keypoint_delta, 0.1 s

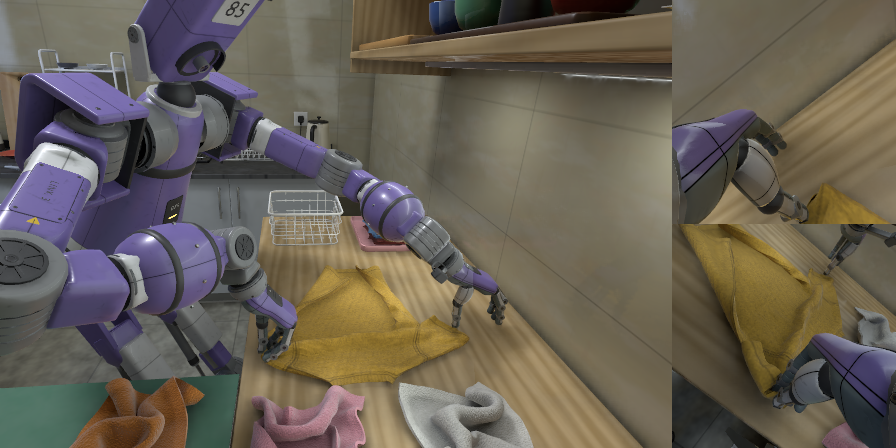R -113 496 584, -24 97 -5, 95 25 19, 0, tips 15 42 126, 23 53 126, 3 52 127, -13 47 122. L 318 493 686, 13 99 1, -99 13 -5, 74, tips 15 -2 125, 21 -92 126, 4 -90 126, -14 -89 123. Base. Camera 528, 1 38 92, 100 -4 0

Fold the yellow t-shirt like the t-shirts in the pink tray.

R500500500t502528489i497485494m501490495r500501500 L502498499487500499506500500t500505499i500496499m501494499r502492498 B500500500
